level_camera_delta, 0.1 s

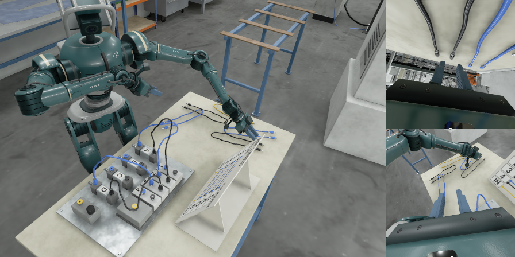R -113 705 1031, 63 62 47, 60 0 -80, 29. L 383 989 1084, 71 65 -29, 38 0 92, 28. Base. Camera 1038, 4 66 75, 100 -6 0

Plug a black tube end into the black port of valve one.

R500500500 L505502499500499500500 B500500500
